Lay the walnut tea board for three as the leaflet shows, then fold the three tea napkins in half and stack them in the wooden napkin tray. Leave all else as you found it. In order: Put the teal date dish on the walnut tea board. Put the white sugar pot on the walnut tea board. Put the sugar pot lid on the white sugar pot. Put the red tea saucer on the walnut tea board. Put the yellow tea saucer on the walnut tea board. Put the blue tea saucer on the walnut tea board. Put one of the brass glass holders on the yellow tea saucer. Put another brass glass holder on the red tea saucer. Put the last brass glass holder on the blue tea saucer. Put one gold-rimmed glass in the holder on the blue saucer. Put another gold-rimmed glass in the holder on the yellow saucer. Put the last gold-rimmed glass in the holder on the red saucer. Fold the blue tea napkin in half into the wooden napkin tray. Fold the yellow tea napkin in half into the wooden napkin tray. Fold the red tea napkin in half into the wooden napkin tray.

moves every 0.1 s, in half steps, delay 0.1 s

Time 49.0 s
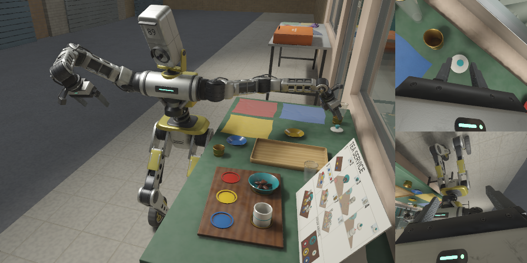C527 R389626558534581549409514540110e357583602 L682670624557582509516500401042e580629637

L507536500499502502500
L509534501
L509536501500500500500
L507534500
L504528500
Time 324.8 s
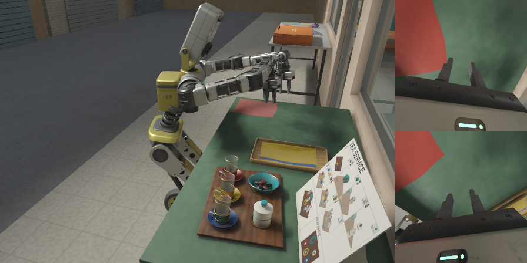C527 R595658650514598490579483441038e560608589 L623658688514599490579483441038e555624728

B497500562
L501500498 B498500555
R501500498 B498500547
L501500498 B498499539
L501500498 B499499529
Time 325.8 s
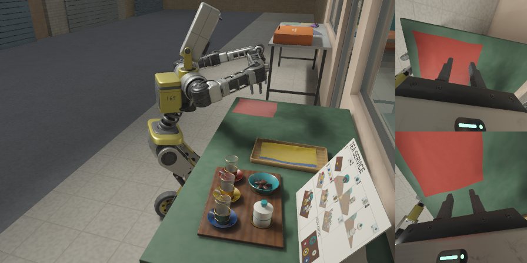C527 R583658682516598494592483466038e567608614 L599658727516599494593483466038e523624745

hold
hold
R497508501501500503500 L497508501501500503500
R495518501501498505500 L495518501502498504500
R492528502503498506500 L489530503503498506500
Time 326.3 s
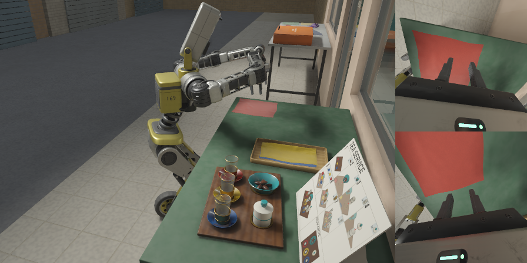C527 R583660682515599494593484466038e567608614 L599659727515599495593484466038e523624745

R491536504503498506500 L486536504502498508500
R489542503502500508500 L488542505502498508500
R489546503503500511500 L488548505504500509500
R492550502504498509500 L489550503504500509500
R495550501502498508500 L493550500502500508500
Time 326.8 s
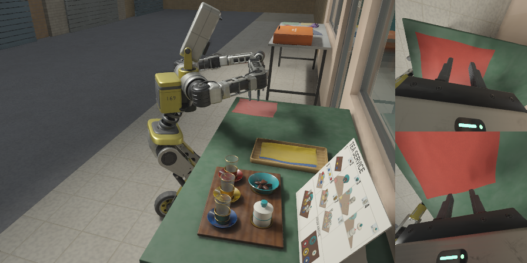C527 R580671683507600497594493467038e569615613 L596671728507600498594492467038e523628745

R496550502503500506500 L497550501502500508500
R499548502503500506500 L500550500503500506500
R500546500501500505500e501522498 L500546500502500504500
R500540500502500504500e502514501 L499540502501500503500
R499530502e500516500 L500530500501500503500
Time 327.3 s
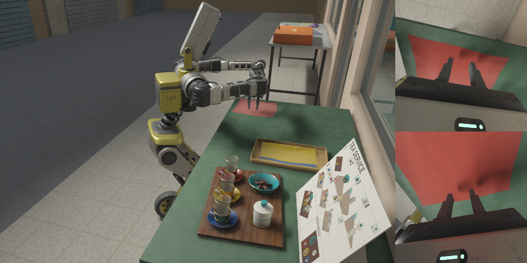C527 R580684683501600499595499467038e570623612 L595684728501600500594499467038e524633743

R500522500501500503500e500516500 L501522498
R500512500 L500510500
hold
hold
hold
hold
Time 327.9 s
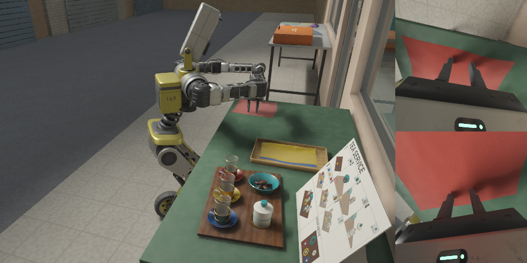C527 R580688684500600500595500467038e570626612 L595688728500600500594500467038e524635743

R500502500 L500502500
R501506498 L500508500
R501508498 L500512500
R500506500 L500510500
R500504500 L500506500
R500506500 L500506500
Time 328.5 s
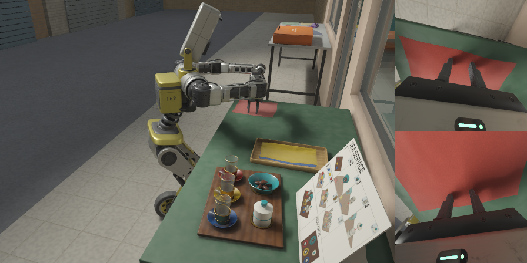C527 R580689683500600500595500467038e570627612 L595689728500600500594500467038e524636743

R500506500 L500508500
hold
hold
L500506500
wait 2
R500506500500500500494 L500506500499500502494
hold
L500506500500500500500
hold
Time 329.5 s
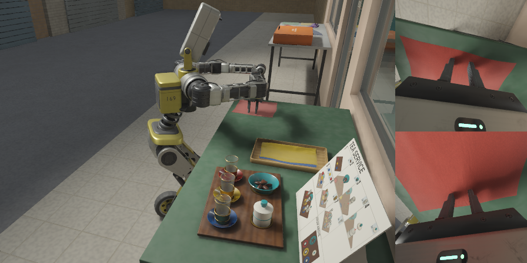C527 R580689683500600500595500467032e570627612 L595689728500600500594500467032e525636742

R500506500500500500495 L500508500500500500495
hold
hold
hold
R500506500499500502494 L500506500500500500494
hold
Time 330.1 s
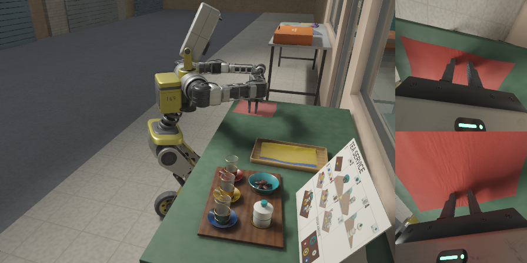C527 R579689683500600500595500467027e570627612 L595689728500600500594500467028e524636742

R500508500500500500500 L500508500
hold
hold
L500508500499500502500
hold
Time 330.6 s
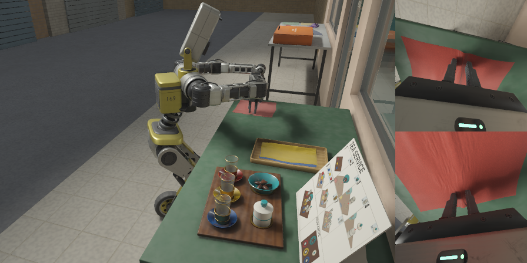C527 R579689683500600500595500467022e570627612 L595689728500600500594500467022e524636743

hold
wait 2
R500506500500500500494 L500506500500500500494
hold
L500508500
R501508498
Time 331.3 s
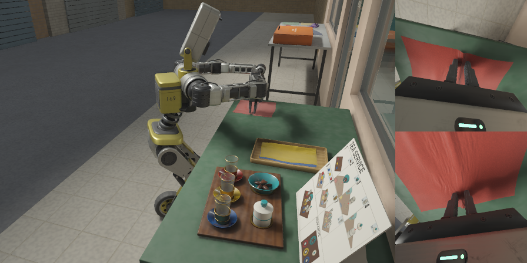C527 R579689684500600500595500467016e570627612 L595689728500600500595500467016e525636742

R503508499500500500495 L498508499499500502494
hold
hold
hold
R501506498499500502496 L499508502500500500497
hold
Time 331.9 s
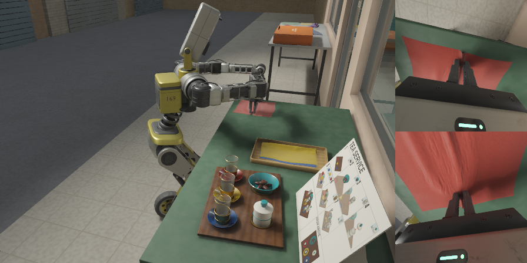C527 R580689683500600501595500467006e570627612 L595689728500600500594500467006e525636742

R500508500 L499510502
L499508502
R500506500498500499495 L499508502501500503495
hold
R500508500500500500500
L499510502500500500500
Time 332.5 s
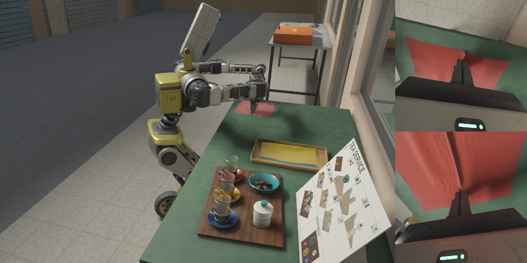C527 R580689684500600500595500467002e569627613 L595689728500600500594500467002e525636742

hold
L499508502
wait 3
R500506500
hold
hold
R500496500 L499498502
R500484500 L499486502
R501466498 L499466502
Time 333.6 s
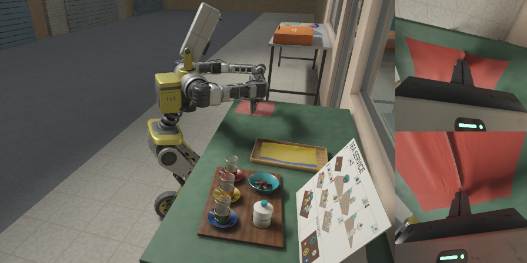C527 R580689684500600500595500467002e570627612 L595689728500600500594500467002e525636742

R501454498498502499500 L500452500
R501444498496502495500 L503444499498500496500
R502440501494500490500 L504440500496500491500
R504438500495498485500 L504438500495500488500
R505438499495500485500e491450507 L505438499495500485500
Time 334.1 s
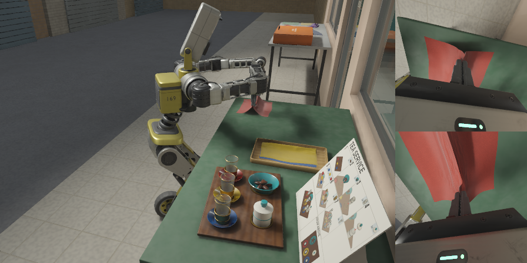C527 R580676683504600498594496467002e569620613 L596676728503600499594496467002e524631744

R506438497494500483500e489448510 L506440497494500483500
R508438498494500483500 L509438496495500481500
R506440494495504485500 L512440491495504481500
R504444489495508488500 L516442484494508483500
R500452484495512488500 L521452476493514484500
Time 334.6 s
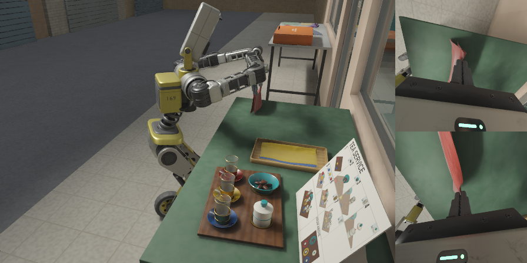C527 R582659683519598493592480466002e567608614 L598659727520598493592479467002e520625748

R498462480496518491500 L526462469495518485500
R499472478499520495500 L530474464496520486500
R500482477502522497500 L532482461496520486500
R503490476502522497500 L534490458495522488500
R505492475501522498500 L535494456497522489500
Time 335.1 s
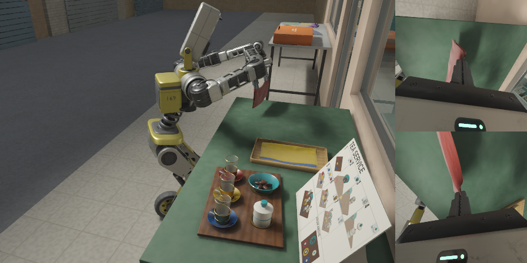C527 R582649677525596488583472452002e566602612 L605649718531594485582466454002e523623745

R507494476503522499500 L539496453497522489500
R508496475503522499500 L540496452496522491500
R511498474501522498500 L540496452496522491500
R514498476501524498500e503492483 L541496450498522492500
R515498479501522498500 L540498452500520493500
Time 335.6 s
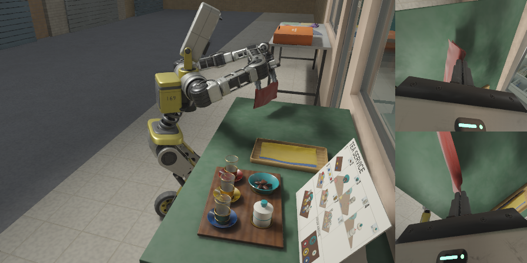C527 R584648670524596485571472436002e568601607 L616648705535590474567457439002e531623737

R515498479504522498500 L540498452499520495500
R515500479502520497500 L536500454499518495500
R516500481501516498500 L531500460500516496500
R512500488501512498500 L525500470499512497500
R508500491501510498500 L518500478501508498500
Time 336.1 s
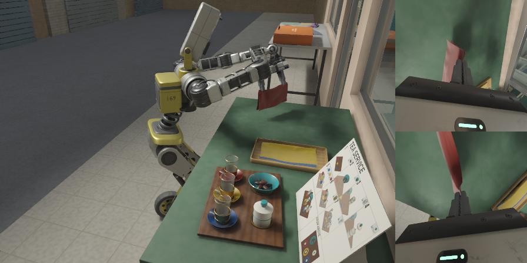C527 R588647665522596482557472423002e569600603 L626648693533588467553454429002e539621723

R505500496 L509498489501504498500
hold
hold
hold
L500502500
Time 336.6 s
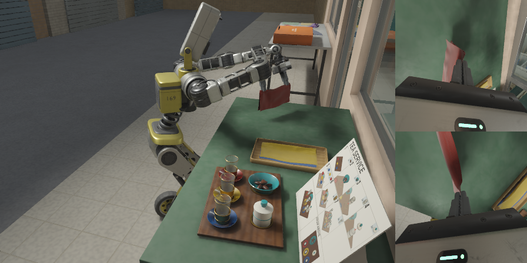C527 R589647664522596481553472420002e569600602 L628648690533588466549453427002e541619719

hold
B500500498
B500500492
B501500483
B501500472
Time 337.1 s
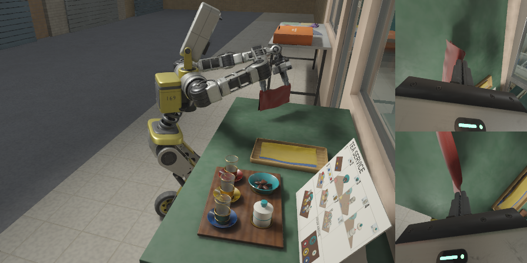C527 R589647663522596481553472420002e569600601 L629648688533588466549453426002e542619718

R501500498 L502500497500502500500 B501500462
R499500497 B502500452
R499500497 B502500444
L501500498 B502500438
B502500432
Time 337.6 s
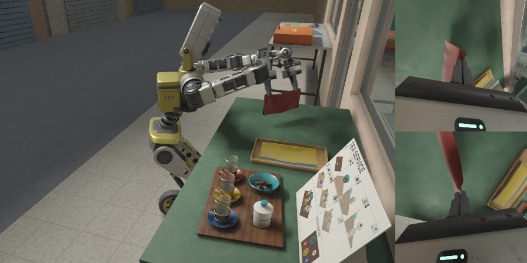C527 R593647644519596478539472412002e564600587 L636648663526588461536453419002e556619706

B503500427
R501500498 B503500424
L501500498 B503500422
B503499421
B503499422
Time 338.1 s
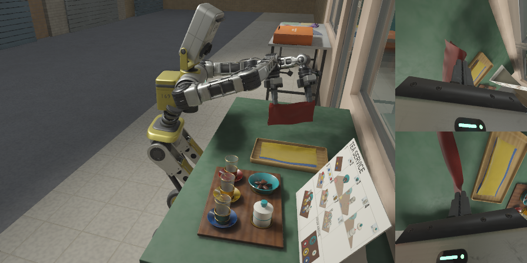C527 R593647611512596474513472405002e549600564 L640648617514588455512453412002e574619681

L500500500 B502500425
L499500502 B502500429
B502500434
B502500440
B502500448
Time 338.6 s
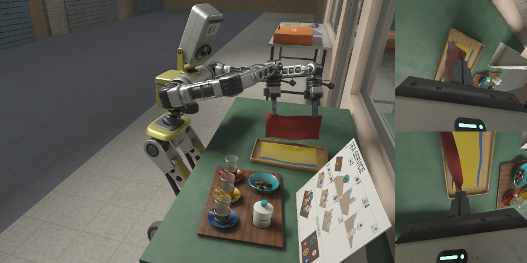C527 R584647579504596471486472405002e528600546 L630648572501588453487453412002e585619651

B502500456
R501500503 L502500501 B501500465
L501500503 B501500475
L501498503 B501500486
R502500501 L502500504
